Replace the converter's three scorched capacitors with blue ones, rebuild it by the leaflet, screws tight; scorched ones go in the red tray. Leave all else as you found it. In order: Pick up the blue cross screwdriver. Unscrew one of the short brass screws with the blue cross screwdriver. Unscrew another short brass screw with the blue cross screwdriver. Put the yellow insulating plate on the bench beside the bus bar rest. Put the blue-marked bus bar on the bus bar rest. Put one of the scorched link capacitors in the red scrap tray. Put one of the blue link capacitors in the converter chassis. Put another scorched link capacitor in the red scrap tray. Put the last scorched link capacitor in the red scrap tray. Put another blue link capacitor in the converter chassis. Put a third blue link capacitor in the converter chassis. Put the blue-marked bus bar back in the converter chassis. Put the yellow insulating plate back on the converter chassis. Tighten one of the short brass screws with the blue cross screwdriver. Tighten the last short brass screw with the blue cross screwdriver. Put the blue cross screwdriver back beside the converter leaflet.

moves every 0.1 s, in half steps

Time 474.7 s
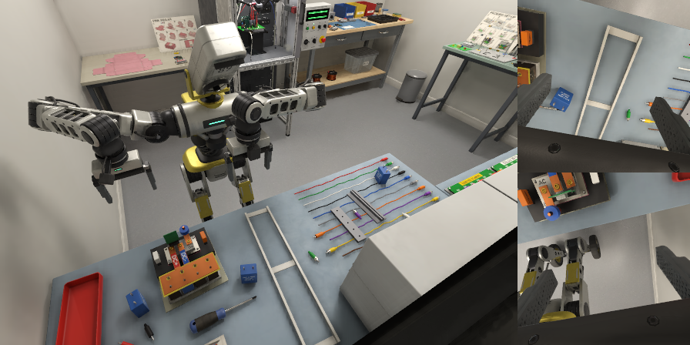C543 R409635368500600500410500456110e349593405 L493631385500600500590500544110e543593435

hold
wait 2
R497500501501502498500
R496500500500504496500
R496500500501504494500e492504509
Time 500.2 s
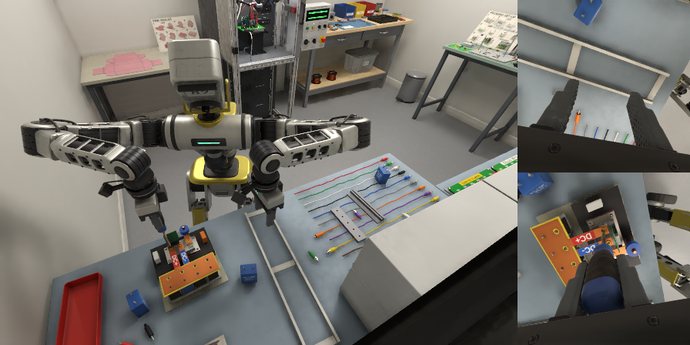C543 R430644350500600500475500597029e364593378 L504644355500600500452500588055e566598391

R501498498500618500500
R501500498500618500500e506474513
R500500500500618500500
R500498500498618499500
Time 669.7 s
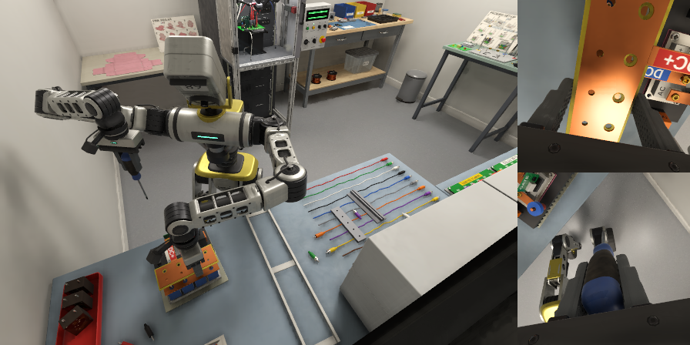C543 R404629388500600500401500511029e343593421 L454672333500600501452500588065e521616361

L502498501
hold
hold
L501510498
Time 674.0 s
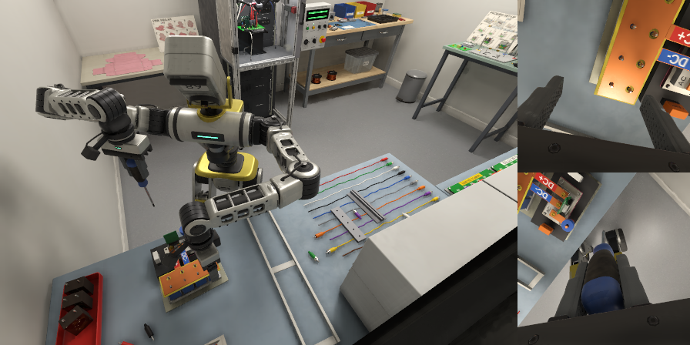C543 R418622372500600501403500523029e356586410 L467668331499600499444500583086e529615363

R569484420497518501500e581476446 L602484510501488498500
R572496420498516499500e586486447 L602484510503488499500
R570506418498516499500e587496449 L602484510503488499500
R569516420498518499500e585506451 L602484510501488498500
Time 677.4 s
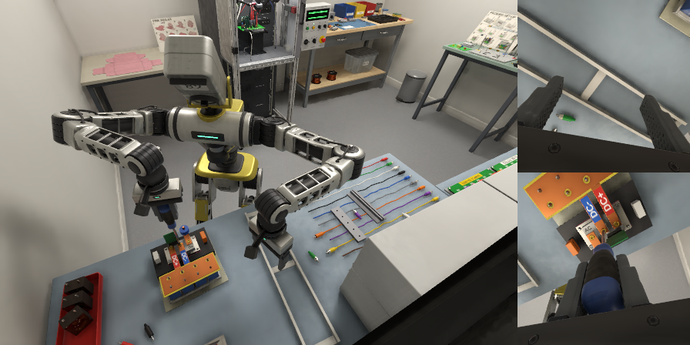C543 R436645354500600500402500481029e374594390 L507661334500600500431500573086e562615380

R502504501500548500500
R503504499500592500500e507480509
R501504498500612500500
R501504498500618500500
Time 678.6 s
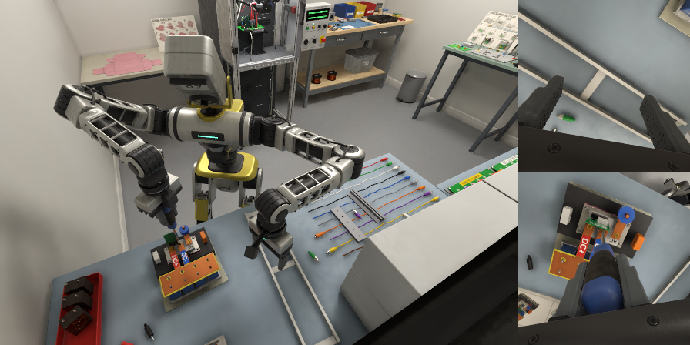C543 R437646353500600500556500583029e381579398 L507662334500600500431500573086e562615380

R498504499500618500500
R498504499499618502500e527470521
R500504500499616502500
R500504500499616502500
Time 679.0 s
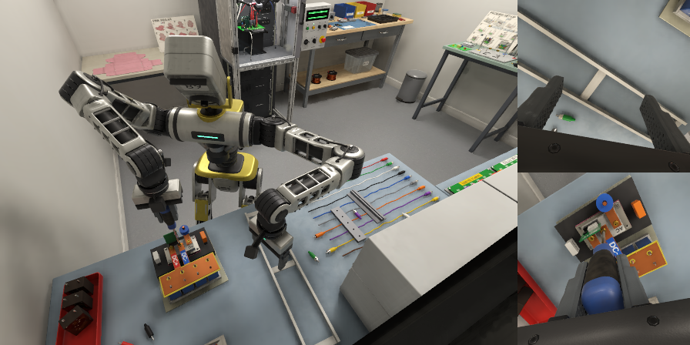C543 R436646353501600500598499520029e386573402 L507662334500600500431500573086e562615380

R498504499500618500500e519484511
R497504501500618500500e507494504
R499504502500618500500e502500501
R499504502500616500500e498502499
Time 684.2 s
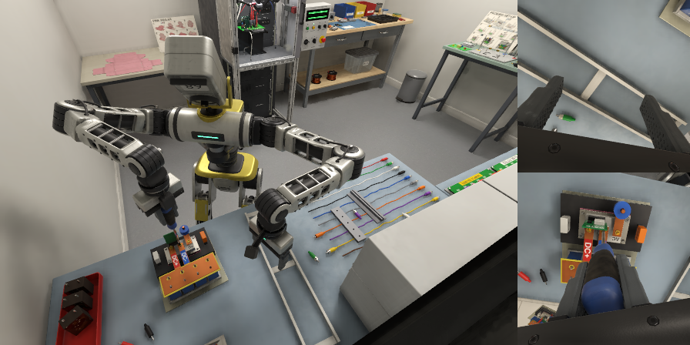C543 R437646353500600500565500576029e377587393 L507661334500600500431500573086e562615380

R498502499500618500500
R500502500499618502500
R500502500499616502500
R500502500500616500500e521468520
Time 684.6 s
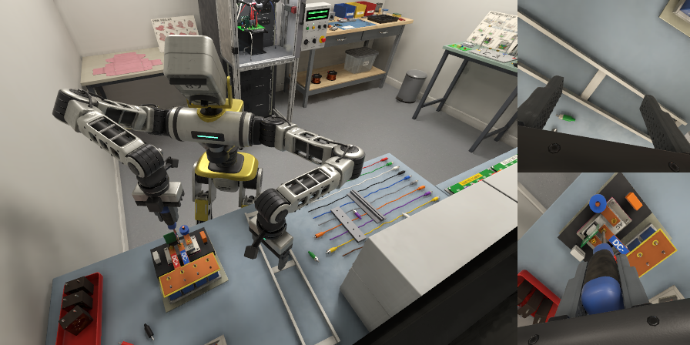C543 R437646353500600500599500486029e379581396 L507662334500600500431500573086e562615380

R498502499500616500500
R500502500500616500500
R500502500500616500500
R500502500500616500500
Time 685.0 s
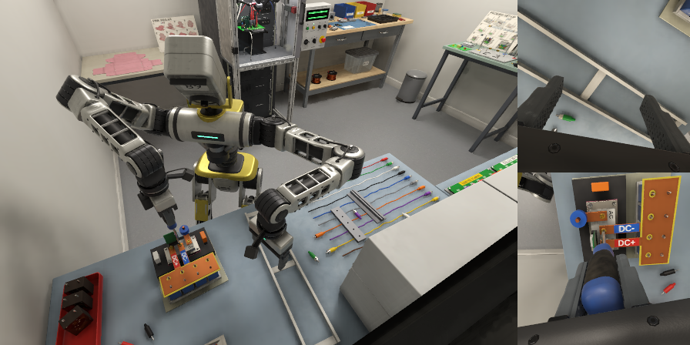C543 R436646353501600500561500421029e384575401 L507662334500600500431500573086e562615380

R500502500500610500500
R500502500500568500500
hold
R500502500500502500500
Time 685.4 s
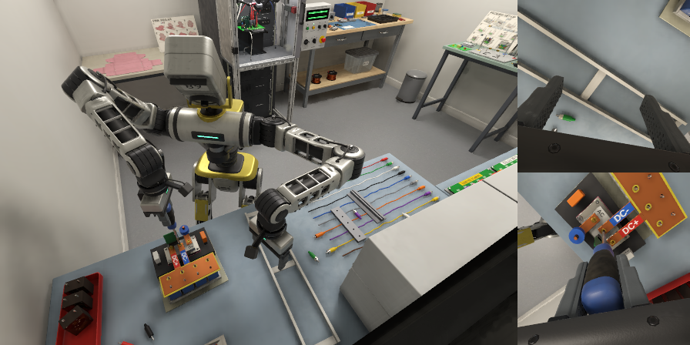C543 R436646353501600500502500400029e388571403 L507662334500600500431500573086e562615380

hold
hold
R500498500500484500500
R500492500500462500500e497504498
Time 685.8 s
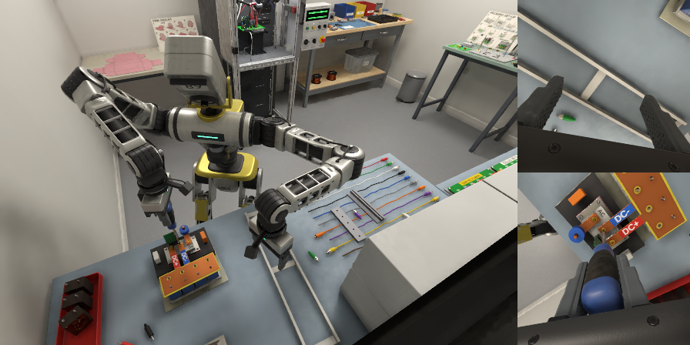C543 R436646353500600500510500400029e387572403 L507662334500600500431500573086e562615380

R501492498500428500500
R503496499500398500500
R501500498500384500500
R500498500500382500500
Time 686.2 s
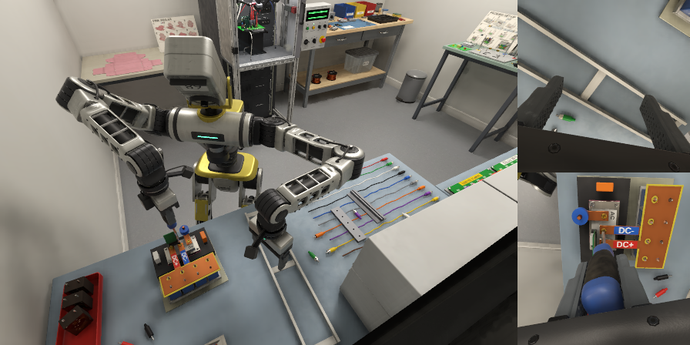C543 R436645353500600500576500435029e383576400 L507662334500600500431500573086e562615380

R500498500500382500500
R500500500500382500500e483526482
R500500500500382500500
R502500501500382500500
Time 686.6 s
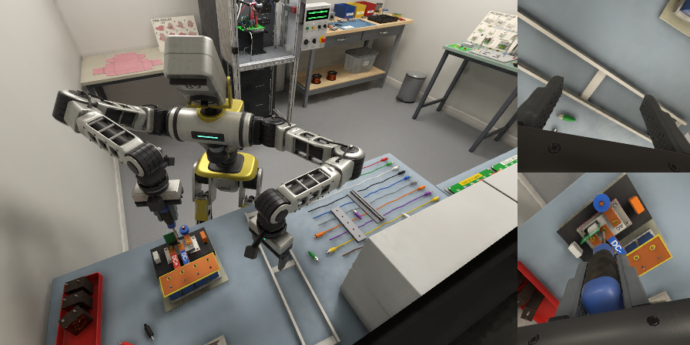C543 R436645353500600500598500520029e379583396 L507662334500600500431500573086e562615380

R502500501500384500500
R500500500500384500500e489524487
R500500500500382500500
R502500501501382498500
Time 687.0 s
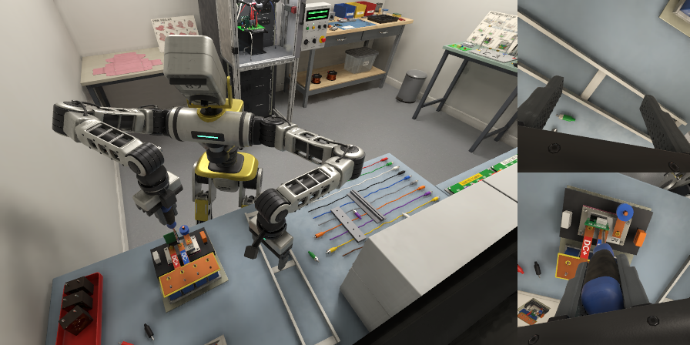C543 R437645353500600500546500589029e376589392 L507662334500600500431500573086e562615380

R502500501501382498500e493524489
R500500500500382500500
R499498502499382502500
R499500502500382500500
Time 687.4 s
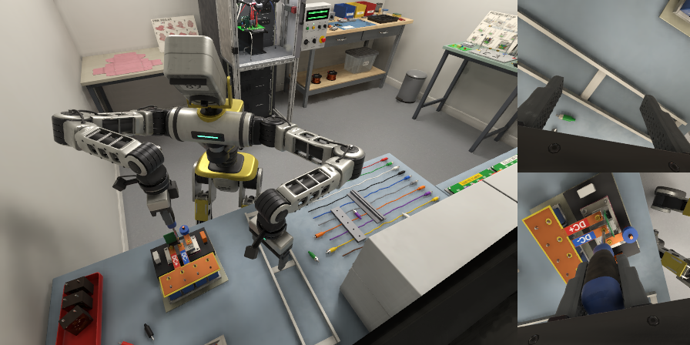C543 R437645354500600500470500595029e374594390 L507662334500600500431500573086e562615380

R500500500502382501500e498520492
R500500500502382501500
R500500500500382500500
R498500499500386500500
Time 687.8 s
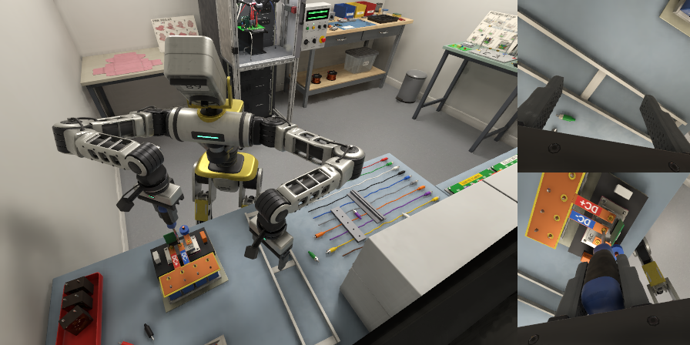C543 R437645354500600500407500536029e374599388 L507662334500600500431500573086e562615380

R498506499500404500500e499514495
R500510500500428500500
R500506500500460500500
R500502500500486500500
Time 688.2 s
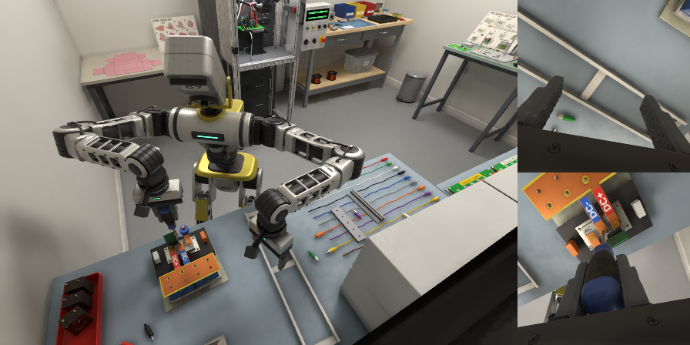C543 R436646353500600500402500481029e373602387 L507662334500600500431500573086e562615380

R500502500
hold
R500502500500508500500
R500502500500550500500
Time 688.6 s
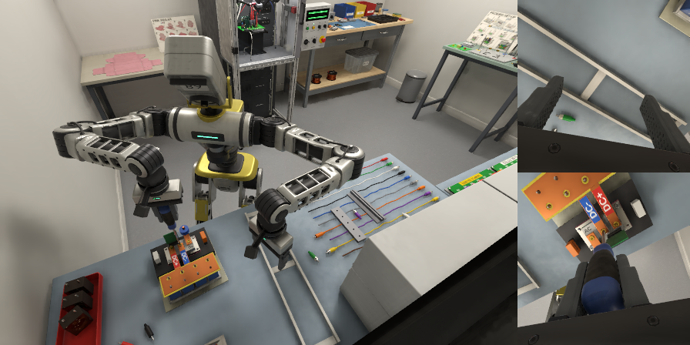C543 R436646354500600500401500488029e373602387 L507662334500600500431500573086e562615380

R502502501500594500500
R502502501500612500500e502478508
R502502501500616500500
R500502500500618500500
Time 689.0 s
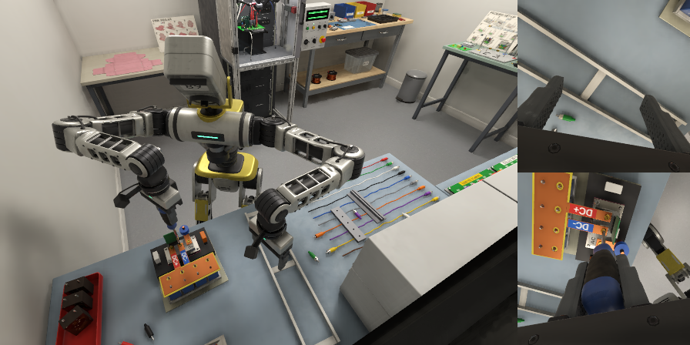C543 R437646354500600500425500566029e374598388 L507662334500600500431500573086e562615380

R500502500500616500500
R501502498500616500500e505476510
R501502498500618500500
R501502498500618500500
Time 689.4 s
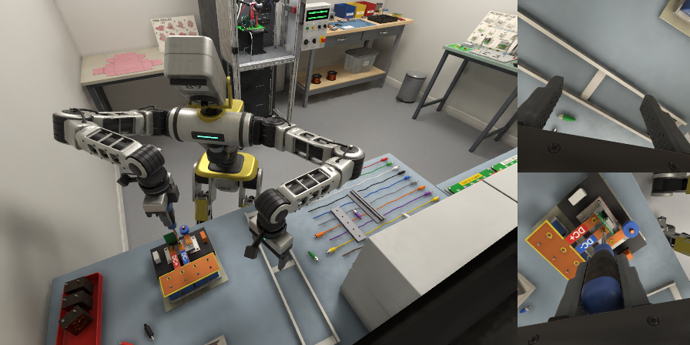C543 R437646353500600500505500600029e375593390 L507662334500600500431500573086e562615380

R500502500500616500500
R500502500500616500500e508470514
R500502500500616500500
R500502500499616502500
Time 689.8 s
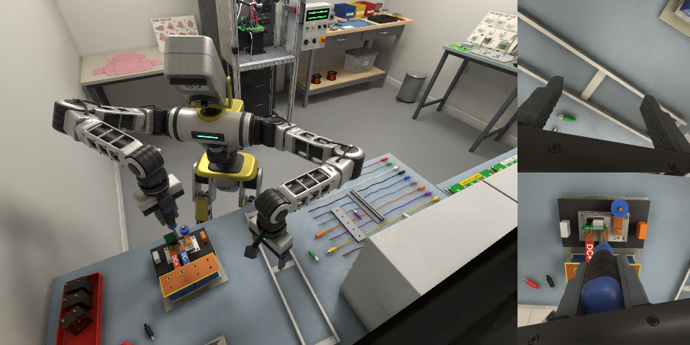C543 R437646353500600500580500560029e376588393 L507661334500600500431500573086e562615380

R500502500500616500500
R498502499500618500500
R500502500500618500500e517470518
R500502500500616500500
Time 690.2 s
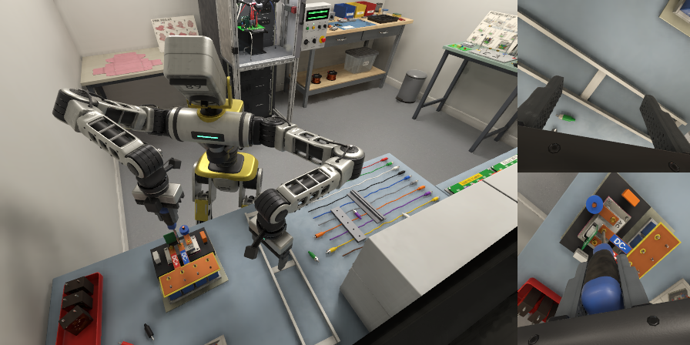C543 R436646353500600500599500486029e379582396 L507662334500600500431500573086e562615380

R500502500499616502500
R500502500500616500500
R498502499500616500500e524468519
R500502500500616500500
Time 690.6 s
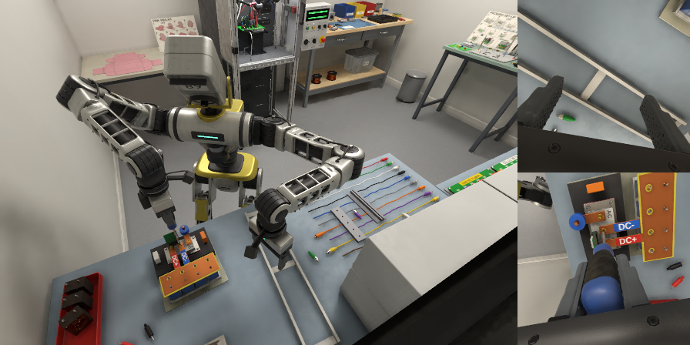C543 R436646353501600500552500414029e383576400 L507661334500600500431500573086e562615380

R500502500499608502500
R500502500500568500500
R500502500500524500500
hold
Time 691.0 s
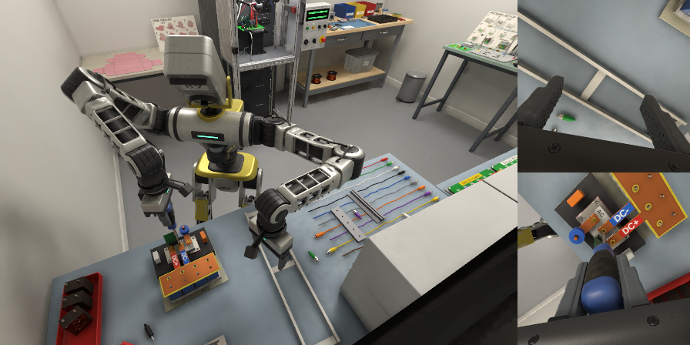C543 R436646353500600500501500400029e387572403 L507662334500600500431500573086e562615380

hold
R500498500500484500500
R500492500500462500500
R500492500500428500500
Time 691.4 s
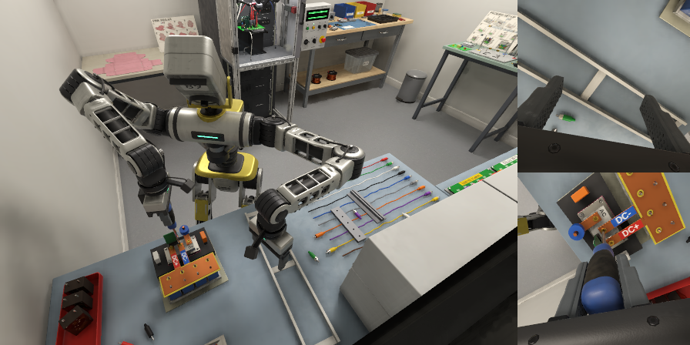C543 R436645353500600500522500402029e386572402 L507662334500600500431500573086e562615380

R501496498500398500500
R501500498500384500500
R501498498500382500500e480528483
R500498500500382500500
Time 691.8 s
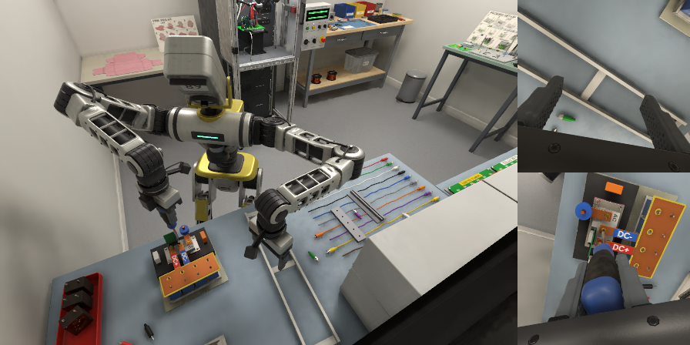C543 R437645353500600500589500454029e381579398 L507662334500600500431500573086e562615380

R500500500500382500500
R500500500500382500500
R500500500500382500500e488524486
R502500501500382500500
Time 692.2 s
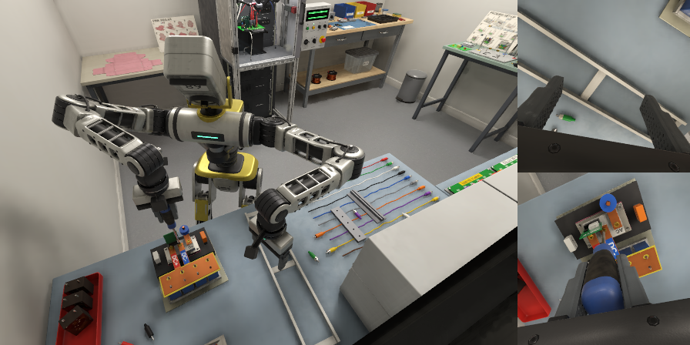C543 R437645353500600500591500541029e378585395 L507661334500600500431500573086e562615380

R502500501500382500500
R500500500500382500500
R500500500500382500500e493522489
R499500502500382500500
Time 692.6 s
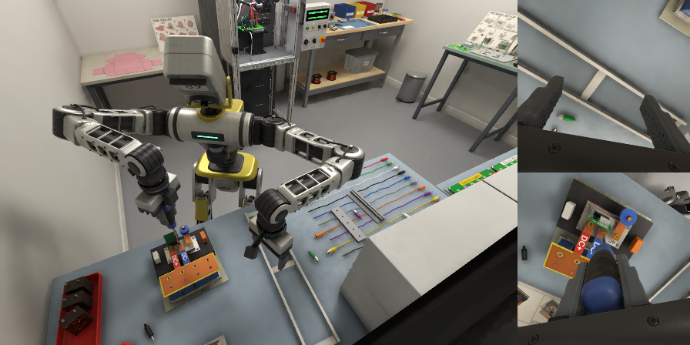C543 R437645353500600500536500593029e375591392 L507662334500600500431500573086e562615380

R501500503500382500500
R500500500502382501500
R500500500502382501500e498520492
R500500500500382500500
